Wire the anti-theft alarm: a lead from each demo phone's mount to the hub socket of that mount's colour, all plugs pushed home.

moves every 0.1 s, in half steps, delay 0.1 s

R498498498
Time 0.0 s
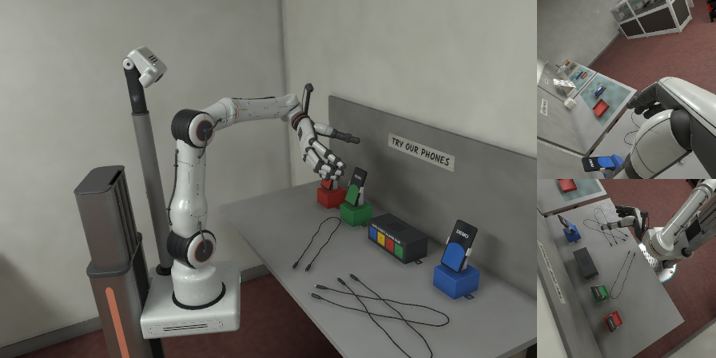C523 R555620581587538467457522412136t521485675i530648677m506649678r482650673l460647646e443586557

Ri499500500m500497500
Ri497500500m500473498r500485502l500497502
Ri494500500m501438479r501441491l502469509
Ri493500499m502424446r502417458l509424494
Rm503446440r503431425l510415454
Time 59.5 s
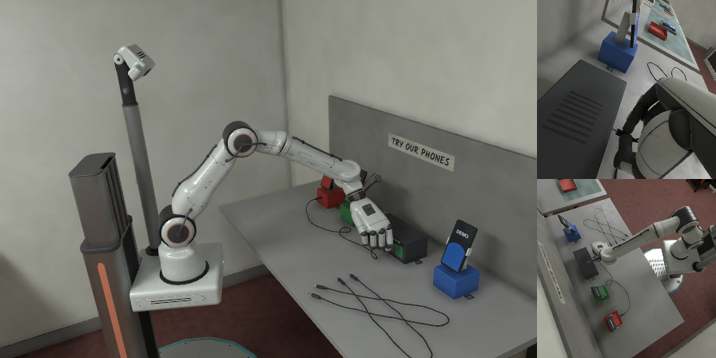C523 R586715592515599506533500406000t525553654i527577656m509564589r485561579l469559572e471606593

R504494503
R506500501
R506498501
hold
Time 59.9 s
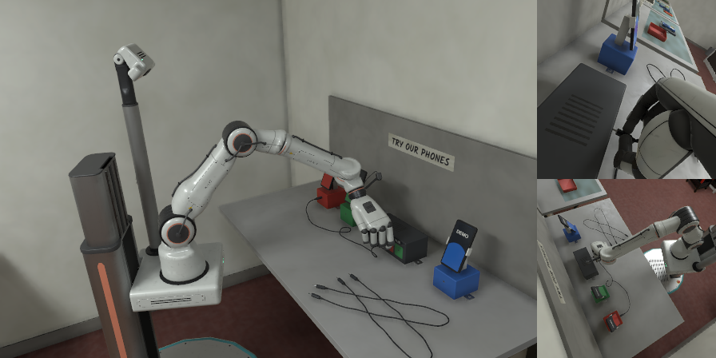C523 R587714592514599505533500406000t525553654i527577656m509564589r485561579l469559572e472607593

hold
hold
R496498499
R491500495
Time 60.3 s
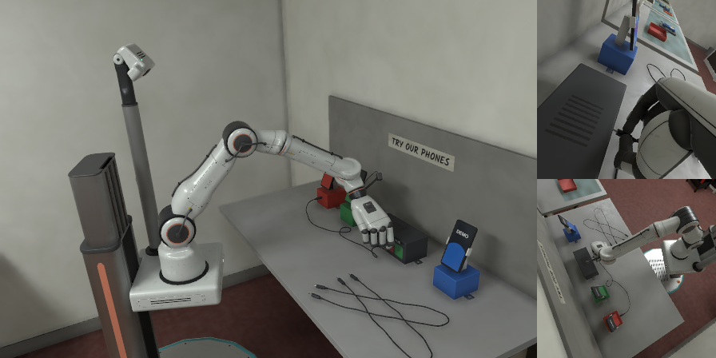C523 R587714592515599506533500406000t525553654i527577656m509564589r485561579l469559572e471607593

R493510489
R502518486
R505516491
R504504497
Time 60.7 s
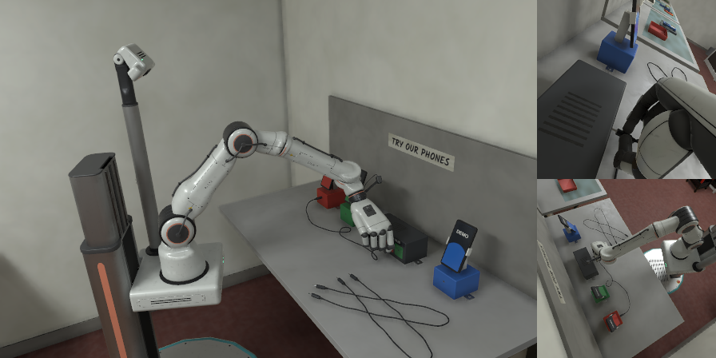C523 R587718591514599506533500406000t525553654i527577656m509564589r485561579l469559572e472608593

R506496501
R506496503
R504498503
hold
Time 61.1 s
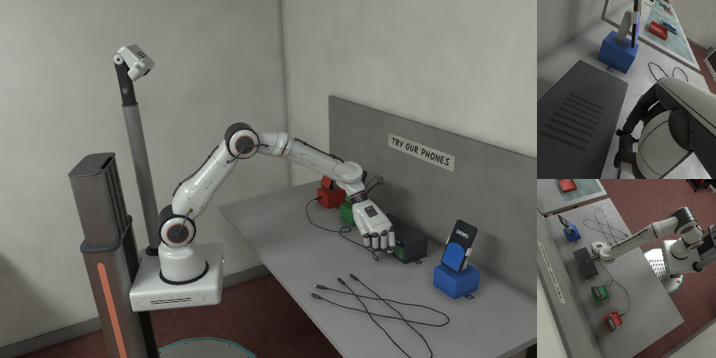C523 R588717591514599505533500406000t525553654i527577656m509564589r485561579l469559572e473608593

hold
hold
R496498499
R490496497
R488492498
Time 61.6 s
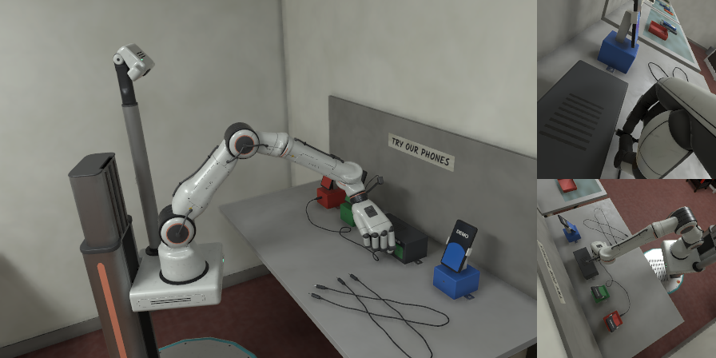C523 R587717591515599506533500406000t525553654i527577656m509564589r485561579l469559572e472608593

R492488503t503520490
R497490506
R504496503
R506498501
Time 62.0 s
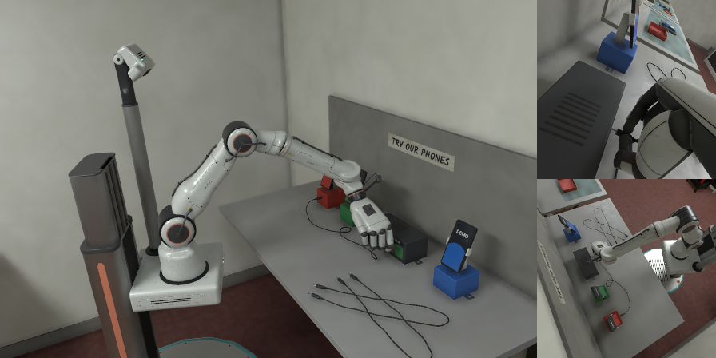C523 R587716592515599505533500406000t525553654i527577656m509564589r485561579l469559572e472607593

R506498503
hold
hold
hold
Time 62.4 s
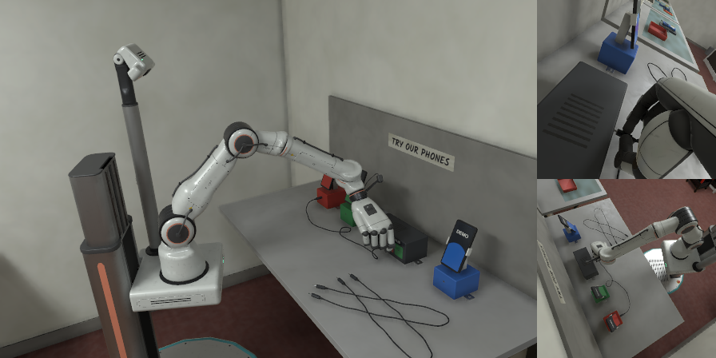C523 R587716592514599505533500406000t525553654i527578656m509564589r485561579l469559572e472608593

R504498501
hold
R500498502
R498498502
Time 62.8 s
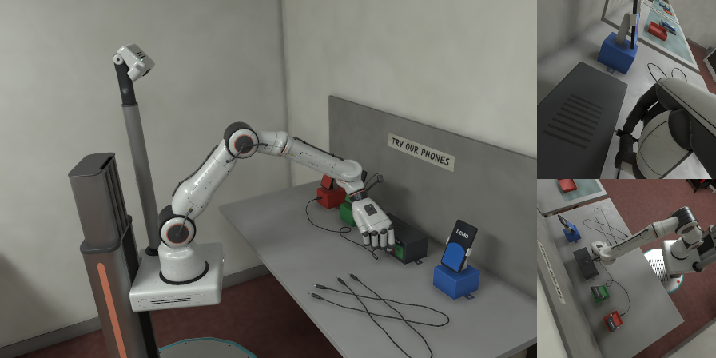C523 R587716592514599506533500406000t524553654i527578657m509564589r485561579l469559572e472608593

R498498502
R496496499
R498494500
R500496498
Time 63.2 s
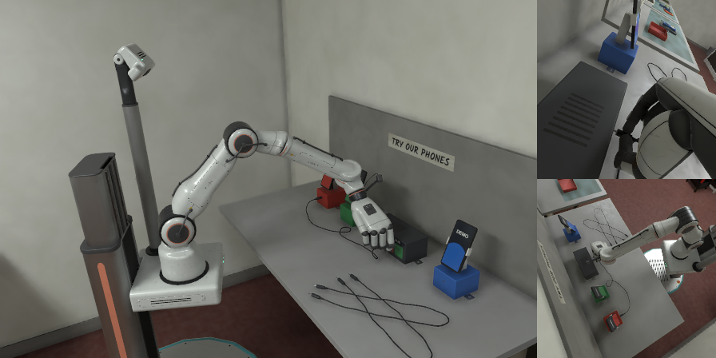C523 R587716592515599506533500406000t525553654i527577657m509564589r485561579l469559572e472607593

R502498498
R502498500
R502498502
R502498500
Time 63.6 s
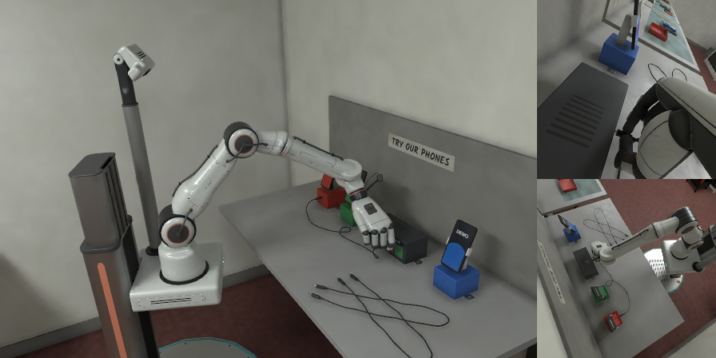C523 R588716592514599505533500406000t524553654i527578657m509564589r485561579l469559572e472608593

R502498500
R502498500500498502500
R504498501
R504498501
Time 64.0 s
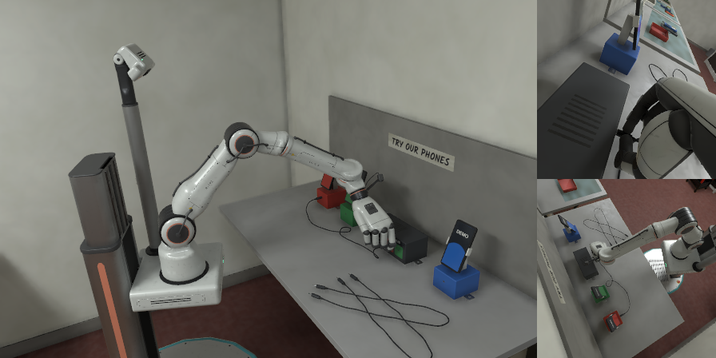C523 R588716592513599505534501406000t524553654i527578657m509564589r485561579l469559572e473608593

R504498503498498500500
R502498500498498502500
R502498500
R502498500
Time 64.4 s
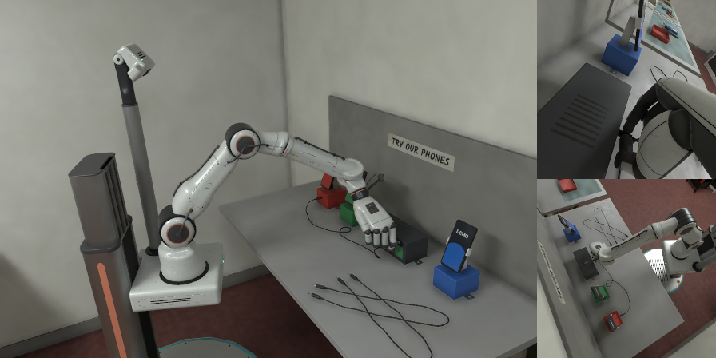C523 R589716593513599505535500406000t524553654i527578657m509564589r485561579l469559572e474609593

R504498503500498500500
hold
R504498503500498500500
R504498503
R504498503500498500500
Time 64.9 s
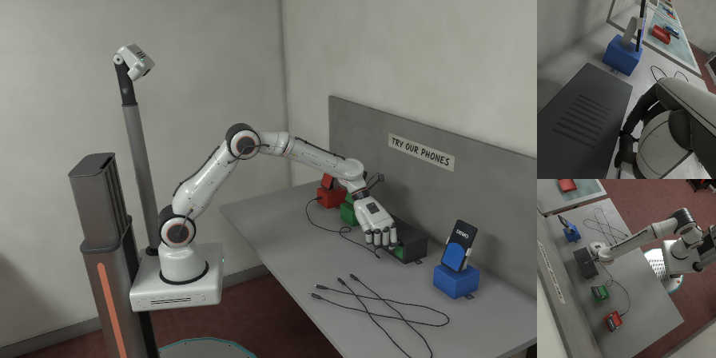C523 R589716593512599505536500407000t524553654i526578657m509564589r485561579l469559572e474609593

hold
R502496502
hold
R498498500
hold
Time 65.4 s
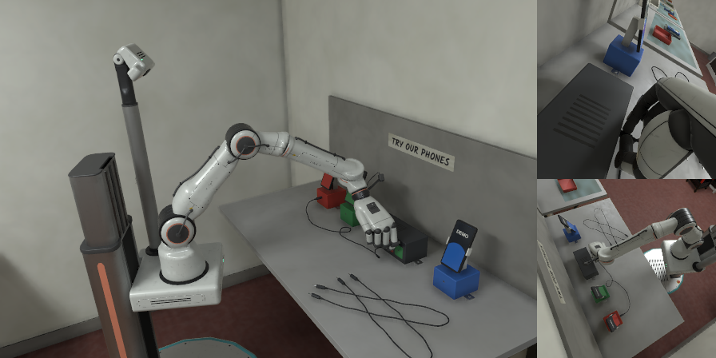C523 R589716593512599505537500407000t524553654i527578657m509564589r485561579l469559572e474609593

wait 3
R504498503500502500500
R508498503500506500500
R509496505500506500500
R513496508500504500500
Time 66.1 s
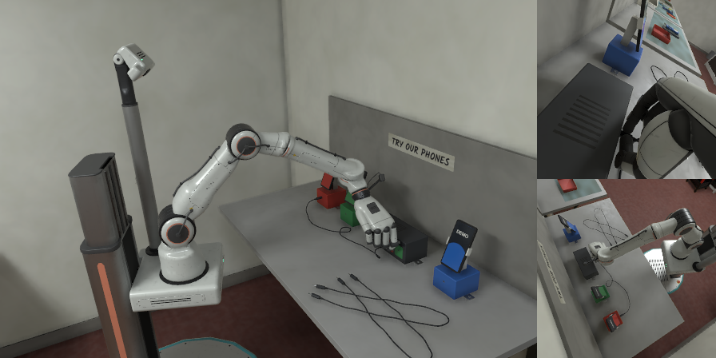C523 R590716593512599505534500406000t523553654i526578657m509564589r485561579l469559572e475610594

R515496508
R515496508
R511496506t504519490
hold
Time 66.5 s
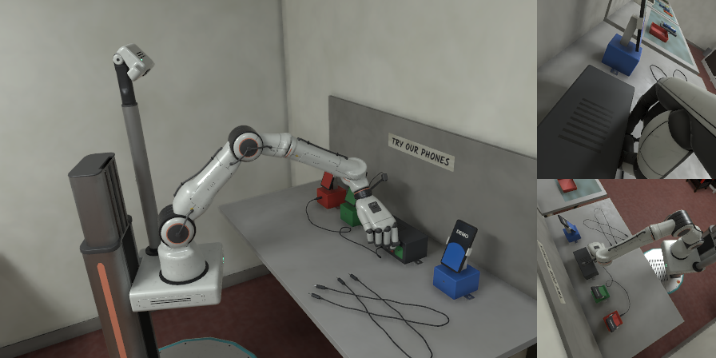C523 R591716594512599504532500405000t522553654i526578657m509564589r485561579l469559572e476611594

R511496506500500500500
hold
hold
R506496503
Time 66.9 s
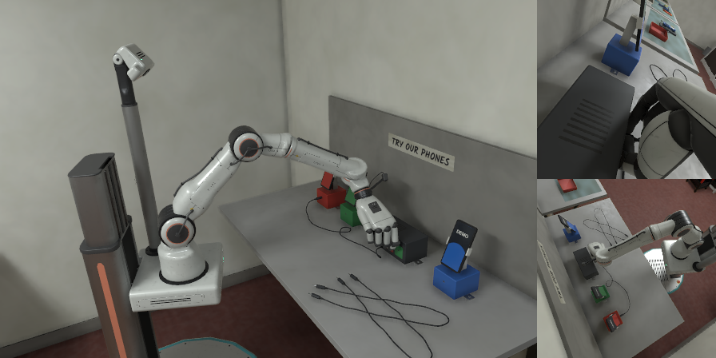C523 R591716594512599504532500405000t522553654i526578657m509564589r485561579l469559572e476612594

R500496500
R496496499
R492496499
hold
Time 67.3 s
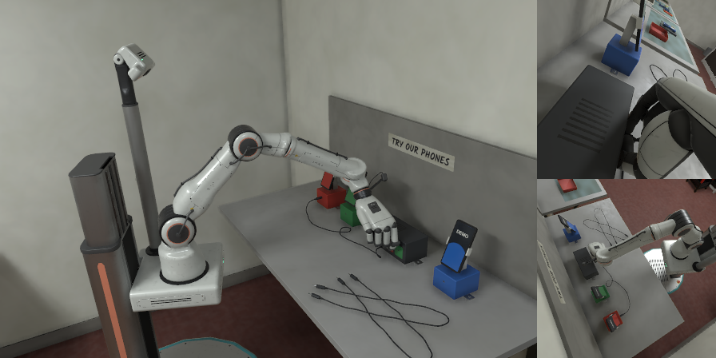C523 R590716594513599505533500405000t523553654i527578657m509564589r485561579l469559572e475611594

R494496499
hold
hold
R498496500t502515493i503485491
Rt501505498i501494498
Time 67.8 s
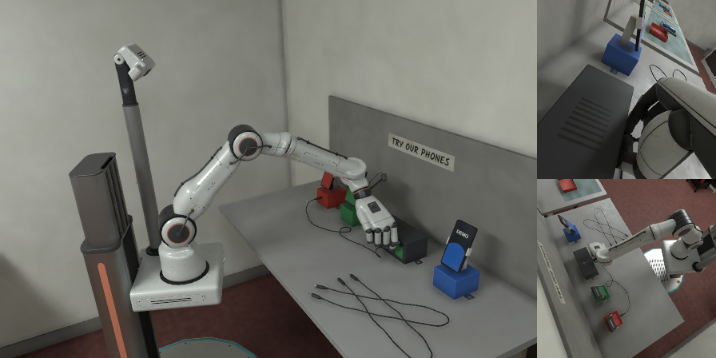C523 R590716593512599504532500405000t524553654i528578657m509564589r485561579l469559572e475611594

Rt500499500i499500500l500500501
Rt499498500i496501500l500500501
R496498499i499502499l501500500
R492498497t500498499i499502499l501500500
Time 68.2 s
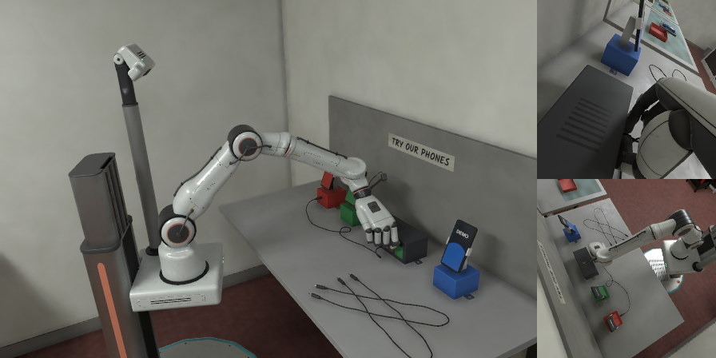C523 R590715593512599504532500405000t524551654i527580657m509564589r485561579l468559572e475610594

R491498495t500495499i499507499m500499503r500499502l501499501
R489494494500500498500t500492500i498511499m500499508r500500505l500500504
R487476492499496496500t500494501i498508500m500499508r500499506l500499505
R485456490497488496500i499503500m500500509r501495507l502496506
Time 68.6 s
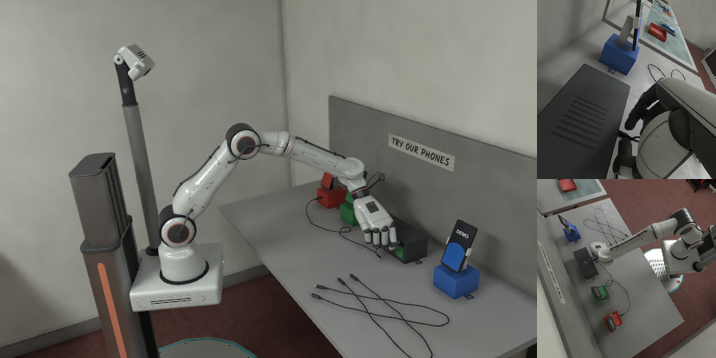C523 R588714592514599504534499406011t524544654i525590656m509563596r485561584l468559576e472608593

R478448481493472493500m500499508r500497508l501497507
R472454470487458490500m500498506l501499505
R470468468487450490500m499499504r500500503l500501504
R474478468489448491500r500500503l501500502
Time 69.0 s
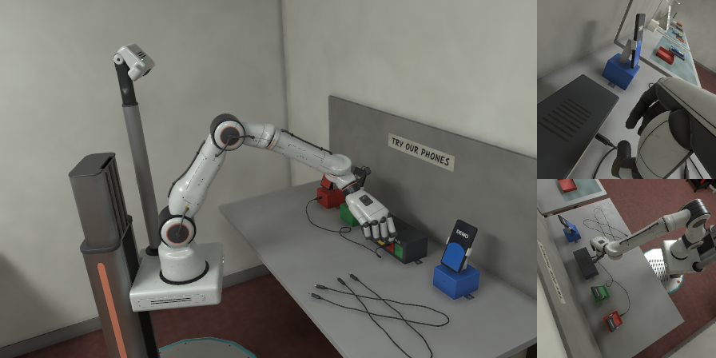C523 R584704587519598501559489420011t524543655i525590656m509561604r486557592l469556583e459597588

R476488469491450493500
R474492466491450493500
R475496462493448493500
R473498460495448495500
